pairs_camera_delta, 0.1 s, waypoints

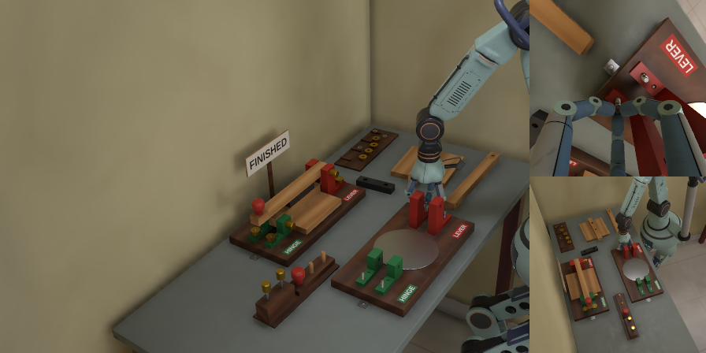R 460 76 1867, 10 85 52, -45 51 -74, 10, tips 0 -13 132, 11 6 133, -11 7 133. Base. Camera 1150, -9 -85 -52

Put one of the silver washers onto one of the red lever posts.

position x=+1 y=+2 z=+0 grip=-10 thumb thumb_x=+0 thumb_y=+3 thumb_z=-2 index index_x=-5 index_y=-3 index_z=-4 middle middle_x=+5 middle_y=-3 middle_z=-4 | base forward=+0 left=+0 turn_left=+0.0
